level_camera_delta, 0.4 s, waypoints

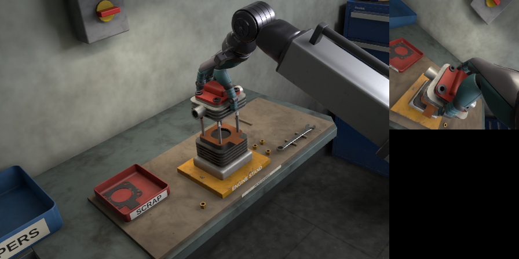R 6 430 838, 0 100 0, -68 0 73, 93, tips 15 -10 122, 21 103 119, 4 101 123, -12 102 119, -28 96 101. Base. Camera 658, -6 52 85, 99 11 0

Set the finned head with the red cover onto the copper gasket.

R500518500499499499490t497540498i499477504m501483501r500491502l500500500 B500500500
